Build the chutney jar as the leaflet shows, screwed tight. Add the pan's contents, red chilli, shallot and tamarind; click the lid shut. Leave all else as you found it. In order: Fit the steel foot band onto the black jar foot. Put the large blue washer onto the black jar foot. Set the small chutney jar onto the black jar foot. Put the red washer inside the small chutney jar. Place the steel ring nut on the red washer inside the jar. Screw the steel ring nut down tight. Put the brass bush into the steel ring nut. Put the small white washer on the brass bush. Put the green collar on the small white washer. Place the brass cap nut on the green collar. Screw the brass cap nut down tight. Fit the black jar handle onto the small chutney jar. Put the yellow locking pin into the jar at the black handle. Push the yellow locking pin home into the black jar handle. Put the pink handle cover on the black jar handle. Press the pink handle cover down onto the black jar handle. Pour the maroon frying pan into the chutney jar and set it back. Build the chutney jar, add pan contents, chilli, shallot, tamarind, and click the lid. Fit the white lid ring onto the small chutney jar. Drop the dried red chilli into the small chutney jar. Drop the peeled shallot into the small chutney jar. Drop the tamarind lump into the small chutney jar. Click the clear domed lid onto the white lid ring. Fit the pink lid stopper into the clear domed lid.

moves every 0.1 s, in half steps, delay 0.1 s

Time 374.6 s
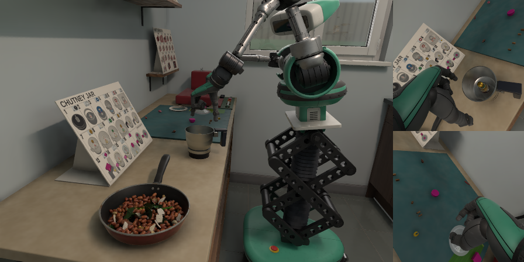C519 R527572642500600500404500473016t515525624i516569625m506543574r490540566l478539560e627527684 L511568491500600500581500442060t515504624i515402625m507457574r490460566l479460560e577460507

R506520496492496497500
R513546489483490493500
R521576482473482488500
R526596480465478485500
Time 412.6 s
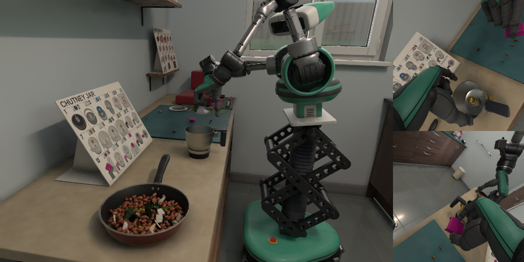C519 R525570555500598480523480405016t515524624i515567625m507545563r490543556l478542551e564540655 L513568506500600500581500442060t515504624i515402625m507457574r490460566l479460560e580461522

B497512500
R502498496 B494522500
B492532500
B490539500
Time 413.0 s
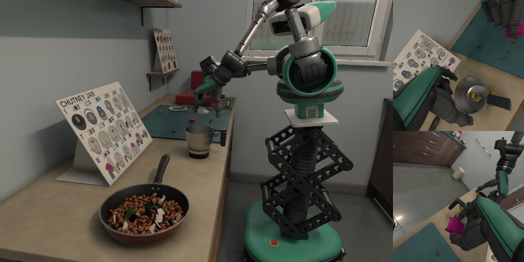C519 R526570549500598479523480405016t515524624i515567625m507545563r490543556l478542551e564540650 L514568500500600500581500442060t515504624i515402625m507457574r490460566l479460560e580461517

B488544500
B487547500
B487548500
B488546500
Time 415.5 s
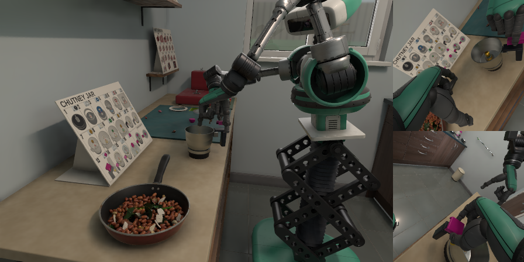C519 R529578509500598479524480405016t515524624i515567625m507545563r490543556l478542551e569544609 L517568459500600500582500442060t515504624i515402625m507457574r490460566l479460560e584461476

R500500500
R500504498498500502500
R500506496
R500508496
R500508496500500502500
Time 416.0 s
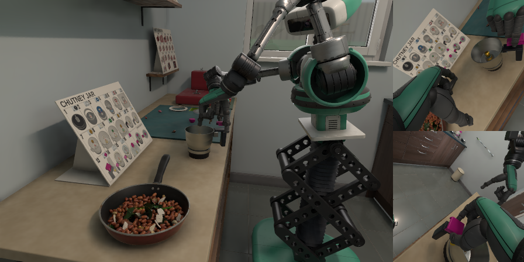C519 R529579509499598479524479405016t515524624i515567625m507545563r490543556l478542551e569544609 L517568459500600500582500442060t515504624i515402625m507457574r490460566l479460560e584461476

R500508496
R500508498500500502500
R500506500
R500506500
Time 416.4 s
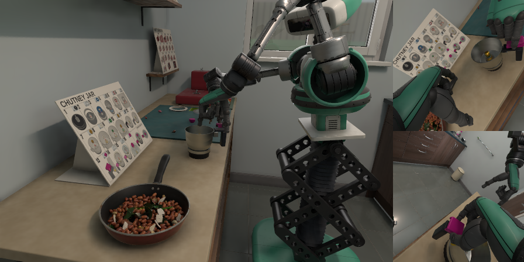C519 R529581508498598479524480405016t515524624i515567625m507545563r490543556l478542551e569545609 L517568459500600500582500442060t515504624i515402625m507457574r490460566l479460560e584461476

hold
R500504498
R502502496
R502502496
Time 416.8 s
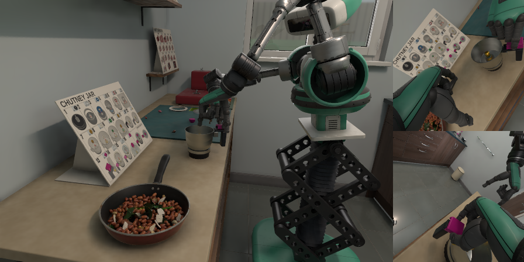C519 R529582508498598479524480405016t515524624i515567625m507545563r490543556l478542551e569546608 L517568459500600500582500442060t515504624i515402625m507457574r490460566l479460560e584461476

R502500496502500502500
R502500496508500503500
R502500494514500503500
R502502494518502505500e485468483
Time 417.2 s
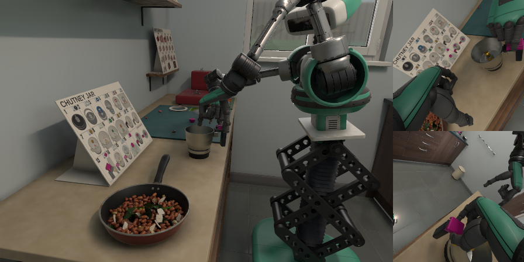C519 R529582507497598481524483405016t515524624i515567625m507545563r490543556l478542551e568545608 L517568460500600500582500442060t515504624i515402625m507457574r490460566l479460560e584461476

R502502494520502504500
R502502496516502505500
R502504496512500503500
R502504498508500501500
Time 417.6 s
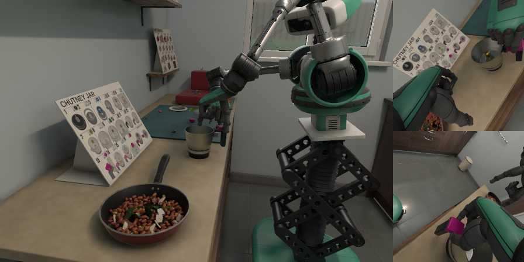C519 R529583507494600494523496403016t515524624i515567625m507545563r490543556l478542551e566539604 L517568459500600500582500442060t515504624i515402625m507457574r490460566l479460560e584461476

R500504500
hold
R500504500
hold
R500500500
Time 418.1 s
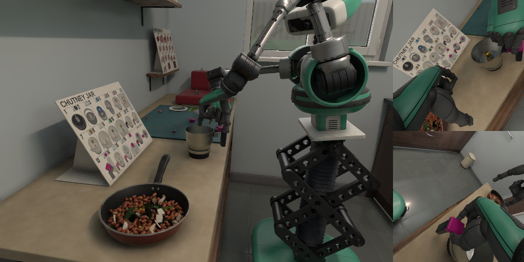C519 R529584506493600498523500403016t515524624i515567625m507545563r490543556l478542551e565538603 L518568459500600500582500442060t515504624i515402625m507457574r490460566l479460560e584461476

hold
hold
R500500500
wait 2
Rt500515496i502485496
Rt500507499i501493499
Rt500499500i500501500
hold
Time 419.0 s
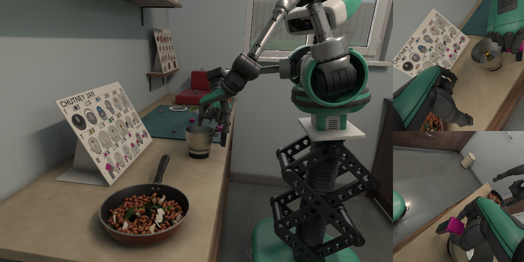C519 R529583506493600498523500403018t514523624i515568626m507545563r490543556l478542551e565538603 L517568459500600500582500442060t515504624i515402625m507457574r490460566l479460560e584461476

Rt500498500i500502500
Rt500498500i500502500
Rt500496500i500504500
Rt500497500
Rt500499500i500503500m500499505r500499502l500499501
Rm500500506r500498506l501498505
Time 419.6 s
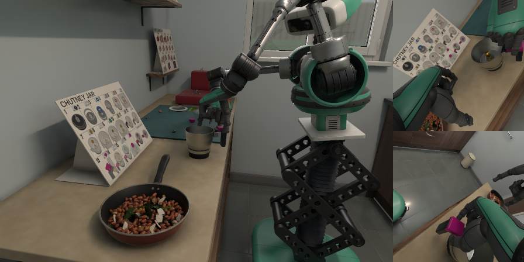C519 R529584506493600498523500403024t514519624i515572625m507545563r490543556l478542551e565538603 L517568459500600500582500442060t515504624i515402625m507457574r490460566l479460560e584461476

Rm500500506r500498504l500498504
Rt501500500m500500506r500497504l501498504
Rr500499505l500499505
R500482500
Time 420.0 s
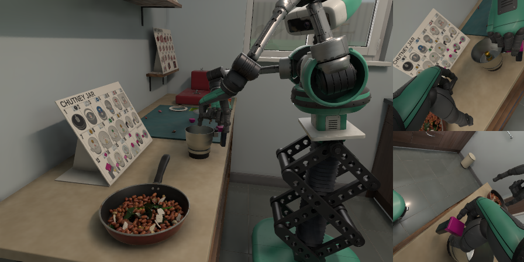C519 R529584506493600498523500403024t514520624i515574625m507544570r490540561l478539555e565538603 L517568459500600500582500442060t515504624i515402625m507457574r490460566l479460560e584461476

R500458500m499500502
R502460500r500500502
R502480500r500500501
hold
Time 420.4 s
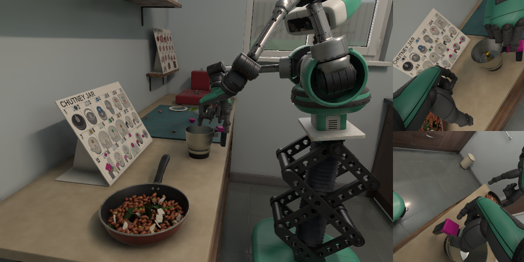C519 R529578506493600498523500403024t515520624i515574625m506544574r490540565l478539559e565536603 L517568459500600500582500442060t515504624i515402625m507457574r490460566l479460560e584461476

hold
hold
R500500500
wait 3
R504500504502494506500t500496500i500504500
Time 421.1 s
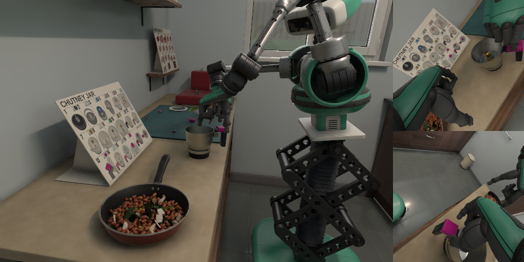C519 R529577506493600498523500403024t515520624i515574625m506544574r490540566l478539559e565536603 L517568459500600500582500442060t515504624i515402625m507457574r490460566l479460560e584461476

R511502507505488514500t500491500i500510500
R519500510508480523500t500486500i500514500
R525500512512472529500t500483500i500517500
R529500516515466537500t500482500i500517500
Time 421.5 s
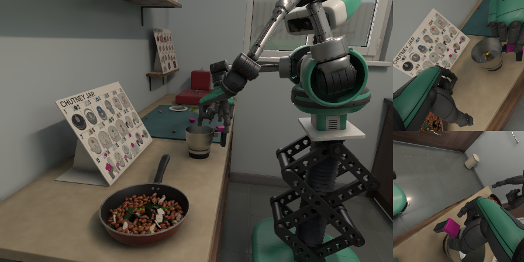C519 R531578508484599500531505405037t515512624i515583626m506544574r490540566l478539559e565535604 L517568459500600500582500442060t515504624i515402625m507457574r490460566l479460560e584461476

R532502517517464539500t500484500i500515499e505470518
R532502517517464541500t500489499
R534504517517462541500
R534504519517462541500
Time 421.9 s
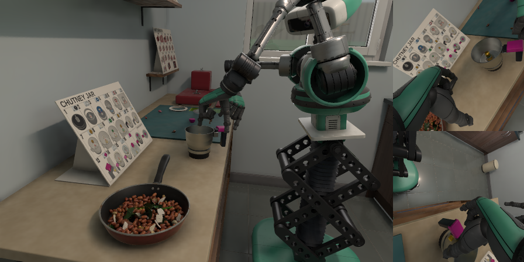C519 R536577511456590503549528418067t515491624i515602625m506544574r490540566l478539559e566529608 L517568459500600500582500442060t515504624i515402625m507457574r490460566l479460560e584460476

R532504519517462541500
R530508522517462541500
R528510520517462541500
R521520516517464541500
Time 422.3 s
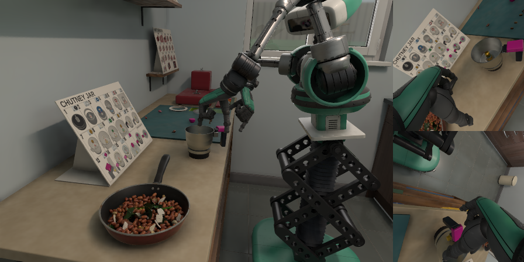C519 R542578515430572497557553438069t515489623i515602625m506544574r490540566l478539559e568525612 L517568459500600500582500442060t515504624i515402625m507457574r490460566l479460560e584460476

R513528511517464541500e502488504
R504534506517462541500
R498534500517462541500
R494534498517462541500
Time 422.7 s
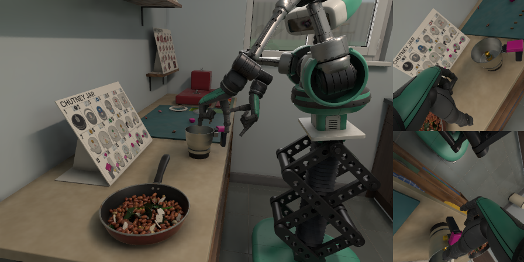C519 R544583517414548483551577461069t515489623i515602625m506544574r490540566l478539559e569524614 L517568459500600500582500442060t515504624i515402625m507457574r490460566l479460560e584461476

R490532497517462541500
R486530495517462541500
R482528495517464541500
R482526495515464539500
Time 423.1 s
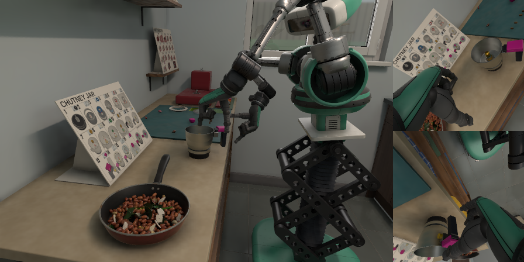C519 R542589516411524463532593484068t515489623i515602625m506544574r490540566l478539559e568525612 L517568459500600500582500442060t515504624i515402625m507457574r490460566l479460560e584461476

R484524495515466535500
R488518497512474527500
R492512499508484519500
R496506498503492510500
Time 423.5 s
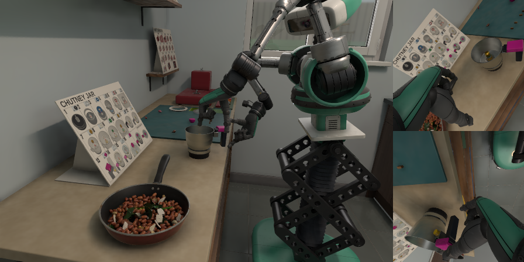C519 R539593514418507444509600499069t515489623i515602625m506544574r490540566l478539559e568527612 L517568459500600500582500442060t515504624i515402625m507457574r490460566l479460560e584461476

hold
hold
hold
R493498489
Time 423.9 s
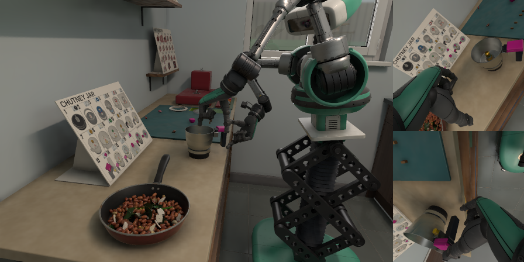C519 R538594514419504441504600501069t515489623i515602625m506544574r490540566l478539559e568528612 L517568459500600500582500442060t515504624i515402625m507457574r490460566l479460560e584461476

R484496479500502500500
R480496476
R480498478
R480500482
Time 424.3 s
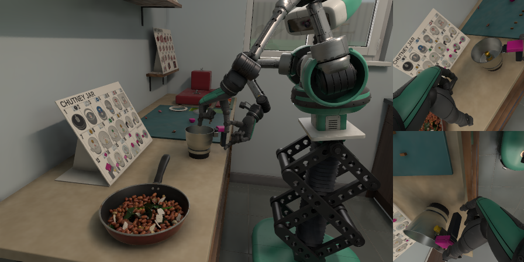C519 R535593509419504442504600501069t515489623i515602625m506544574r490540566l478539559e566528609 L517568459500600500582500442060t515504624i515402625m507457574r490460566l479460560e584461476

R481500488
R487498493
R496498496
Ri500502499
